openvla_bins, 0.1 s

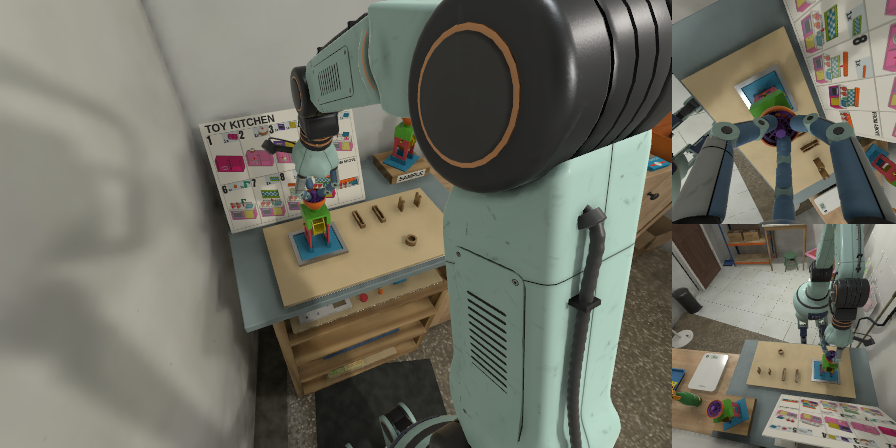R -53 -77 671, -11 52 85, 58 -66 48, 19, tips 0 -18 146, 15 8 146, -15 9 146. Camera 634, 0 -69 -72

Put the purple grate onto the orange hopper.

128 127 127 128 128 128 51 128 123 128 133 130 128 123 131 128
